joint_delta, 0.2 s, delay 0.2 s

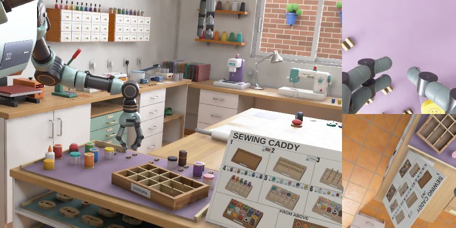R joints 108 -22 7 7 -113 -66, 624 4 1414, 0 0 -100, 0 100 0, 126, tips 0 -75 146, 12 74 147, -12 74 147. L joints -5 49 86 49 -80 21, 405 525 926, 4 2 -100, -92 -40 -5, 17, tips 0 18 145, 12 -16 146, -12 -16 146. Torso joints 882. Base. Camera 513 -1154 1436, 3 98 -21, 100 -1 7

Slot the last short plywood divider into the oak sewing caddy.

L429590454593593639501t500500500i500500500m500500500 B500500500
